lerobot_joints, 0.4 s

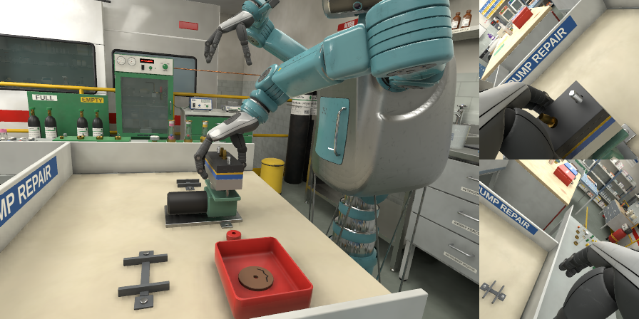R joints 128 21 -83 106 -96 96 -96, 465 -33 368, 0 0 -100, 100 0 0, 96, tips 15 -12 123, 21 106 124, 4 106 125. L joints 102 54 -108 127 44 -76 92, 488 225 104, 0 1 -100, -99 -17 -1, 67, tips 15 -6 124, 24 -88 126, 7 -87 126. Torso joints 266. Base. Camera 535 834 284, -13 -96 -24, -99 12 6
{"right_j1.pos": 128.1, "right_j2.pos": 20.8, "right_j3.pos": -82.9, "right_j4.pos": 105.9, "right_j5.pos": -96.1, "right_j6.pos": 96.1, "right_j7.pos": -95.7, "right_grip.pos": 100, "right_thumb_x.pos": 15.0, "right_thumb_y.pos": -12.0, "right_thumb_z.pos": 123.1, "right_index_x.pos": 21.2, "right_index_y.pos": 105.6, "right_index_z.pos": 124.3, "right_middle_x.pos": 4.0, "right_middle_y.pos": 106.3, "right_middle_z.pos": 125.3, "left_j1.pos": 102.2, "left_j2.pos": 54.3, "left_j3.pos": -107.5, "left_j4.pos": 126.8, "left_j5.pos": 43.7, "left_j6.pos": -75.9, "left_j7.pos": 92.1, "left_grip.pos": 70, "left_thumb_x.pos": 15.2, "left_thumb_y.pos": -5.8, "left_thumb_z.pos": 124.2, "left_index_x.pos": 24.1, "left_index_y.pos": -88.4, "left_index_z.pos": 125.6, "left_middle_x.pos": 6.8, "left_middle_y.pos": -87.3, "left_middle_z.pos": 125.9, "t1.pos": 266.2, "forward.pos": 0.0, "left.pos": 0.0, "turn_left.pos": 0.0}

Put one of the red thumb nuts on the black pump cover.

{"right_j1.pos": 128.2, "right_j2.pos": 20.8, "right_j3.pos": -82.9, "right_j4.pos": 105.9, "right_j5.pos": -96.1, "right_j6.pos": 96.1, "right_j7.pos": -95.7, "right_grip.pos": 100, "right_thumb_x.pos": 15.0, "right_thumb_y.pos": -12.0, "right_thumb_z.pos": 123.1, "right_index_x.pos": 21.2, "right_index_y.pos": 105.6, "right_index_z.pos": 124.3, "right_middle_x.pos": 4.0, "right_middle_y.pos": 106.3, "right_middle_z.pos": 125.3, "left_j1.pos": 102.9, "left_j2.pos": 54.5, "left_j3.pos": -106.9, "left_j4.pos": 127.1, "left_j5.pos": 44.9, "left_j6.pos": -76.5, "left_j7.pos": 91.5, "left_grip.pos": 71, "left_thumb_x.pos": 15.3, "left_thumb_y.pos": -4.8, "left_thumb_z.pos": 124.2, "left_index_x.pos": 24.2, "left_index_y.pos": -88.5, "left_index_z.pos": 125.6, "left_middle_x.pos": 6.8, "left_middle_y.pos": -88.3, "left_middle_z.pos": 124.9, "t1.pos": 266.2, "forward.pos": -0.1, "left.pos": 0.0, "turn_left.pos": 0.0}
